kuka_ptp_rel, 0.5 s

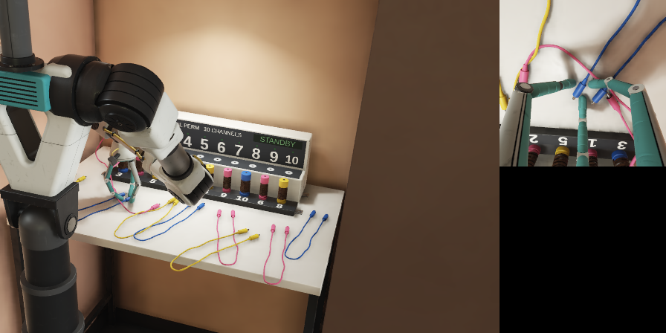R joints 39 10 -64 97 36 -106 4, 498 43 12, 4 -3 -100, 45 89 -1, 25, tips 0 -19 199, 14 9 198, -17 10 199. Torso joints 493. Base. Camera -886 -646 864, 88 19 -43, 25 -97 8

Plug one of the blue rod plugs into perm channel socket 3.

PTP_REL {A1 -0.21, A2 -0.09, A3 -1.22, A4 0.65, A5 -1.77, A6 -0.11, A7 0.97}
GRIP(29.7)
SET_index({index_x 4.6, index_y 1.0, index_z 1.1})
